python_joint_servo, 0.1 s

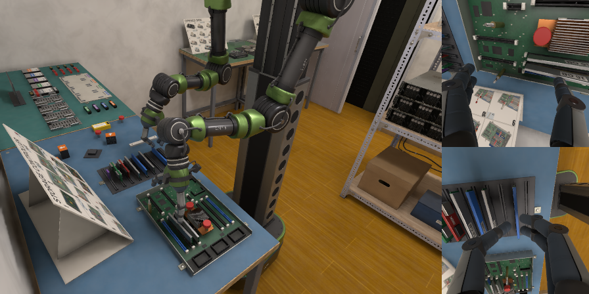R joints -11 -15 117 -10 -67 -162, 417 -171 90, -6 2 -100, -99 10 6, 13, tips 0 -16 145, 12 15 146, -12 15 146. L joints -15 13 87 -26 -95 -83, 568 110 88, 11 -27 -96, 14 96 -26, 126, tips 0 75 145, 12 -74 146, -12 -74 146. Torso joints 752. Base. Camera 908 609 702, -62 -55 -57, -70 71 7
right.servo_j([-0.186, -0.260, 2.044, -0.169, -1.163, -2.835])
right.gripper.move(0.013)
right.move_thumb(0.000, -0.016, 0.145)
right.move_index(0.012, 0.015, 0.146)
right.move_middle(-0.012, 0.015, 0.146)
left.servo_j([-0.254, 0.233, 1.512, -0.455, -1.664, -1.450])
left.gripper.move(0.126)
left.move_thumb(0.000, 0.075, 0.145)
left.move_index(0.012, -0.074, 0.146)
left.move_middle(-0.012, -0.074, 0.146)
torso.move(0.752)
base.move(0.000, 0.000, 0.000)

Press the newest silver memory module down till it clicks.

right.servo_j([-0.153, -0.287, 1.997, -0.165, -1.085, -2.859])
right.move_thumb(0.000, -0.015, 0.145)
right.move_index(0.012, 0.014, 0.146)
right.move_middle(-0.012, 0.014, 0.146)
left.servo_j([-0.253, 0.234, 1.509, -0.455, -1.661, -1.449])
left.move_thumb(0.000, 0.075, 0.146)
left.move_middle(-0.012, -0.073, 0.147)
